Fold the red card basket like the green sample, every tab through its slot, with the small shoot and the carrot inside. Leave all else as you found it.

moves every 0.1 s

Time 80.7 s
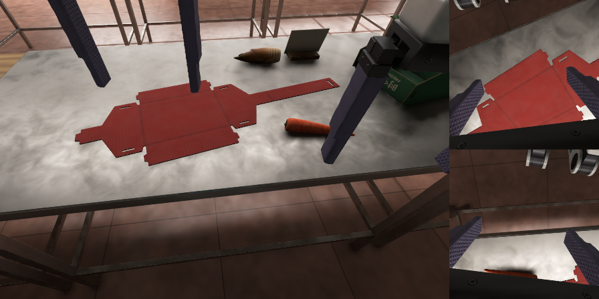C549 R547553290500600500401500510128e614499257 L470545319500600500401500510128e404491285 E506549

hold
R500498500 L500498500
R500491500e500491500 L500491500e500491500
R500483500e500482500 L500483500e500482500
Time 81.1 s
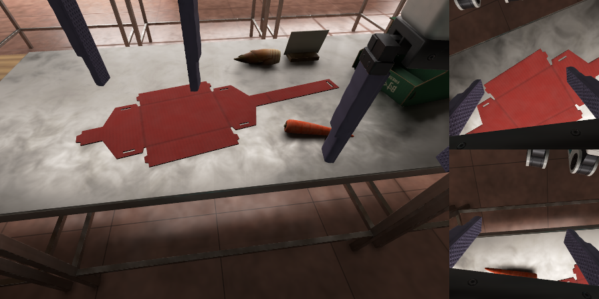C549 R547553290500600500401500510128e614500257 L470545319500600500401500510128e404492284 E506549

R500477500e500478500 L500477500e500478500
R500474500e499478500 L500474500e501478500
R500475500e499478500 L500475500e501478500
R500479500e500479500 L500478500e500479500
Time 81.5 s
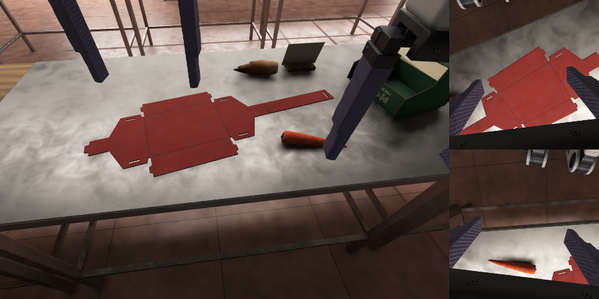C549 R547551290500600500401500510128e613500257 L470543319500600500401500510128e404491284 E506549

R500480500e500479500 L500480500e500479500
R500480500e500480500 L500481500e500479500
R500483500e501481500 L500483500e500480500
R500489500e501484500 L500488500e499483501
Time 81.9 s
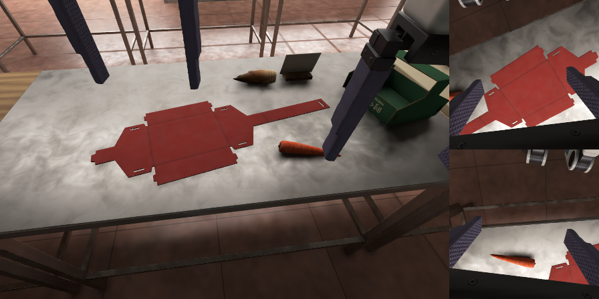C549 R547552290500600500401500510128e614499257 L470544319500600500401500510128e404490284 E506549

hold
R500499500 L500500500
hold
hold
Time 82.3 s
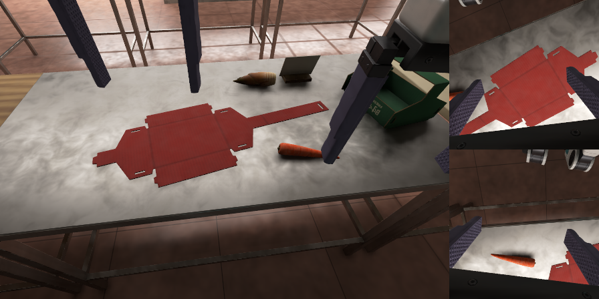C549 R547553290500600500401500510128e614499257 L470545319500600500401500510128e404490285 E506549

hold
B500500501
B503500509
R500500500 B506500521
L499500501 B510500534
